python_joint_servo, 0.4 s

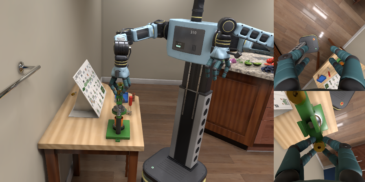R joints 79 18 -80 68 -102 92 113, 559 -86 1031, 0 0 -100, -43 90 0, 15, tips 19 -16 131, 19 16 131, -19 16 131, -19 -16 131. L joints 86 85 -64 140 -73 104 46, 303 279 1165, -1 0 -100, 98 -18 -1, 54, tips 18 35 131, 19 -35 131, -19 -36 131, -19 35 131. Torso joints 809. Base. Camera 1246 633 1455, -69 -61 -39, -68 73 6
right.servo_j([1.377, 0.319, -1.402, 1.180, -1.779, 1.599, 1.971])
right.gripper.move(0.015)
right.move_thumb(0.019, -0.016, 0.131)
right.move_index(0.019, 0.016, 0.131)
right.move_middle(-0.019, 0.016, 0.131)
right.move_ring(-0.019, -0.016, 0.131)
left.servo_j([1.503, 1.491, -1.126, 2.448, -1.275, 1.819, 0.810])
left.gripper.move(0.054)
left.move_thumb(0.018, 0.035, 0.131)
left.move_index(0.019, -0.035, 0.131)
left.move_middle(-0.019, -0.036, 0.131)
left.move_ring(-0.019, 0.035, 0.131)
torso.move(0.809)
base.move(0.000, 0.000, 0.000)

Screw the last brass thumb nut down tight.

right.servo_j([1.408, 0.322, -1.453, 1.184, -1.742, 1.575, 0.862])
right.move_index(0.019, 0.015, 0.131)
left.move_middle(-0.019, -0.035, 0.131)
